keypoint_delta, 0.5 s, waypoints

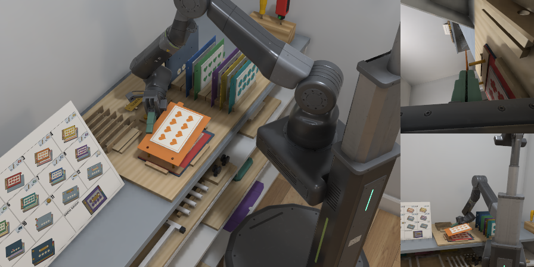R -162 1086 1138, -7 20 -98, 11 98 19, 1. Base. Camera 1961, 0 69 72, 100 1 0

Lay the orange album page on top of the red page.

R500507500500505500499496498 B500500500
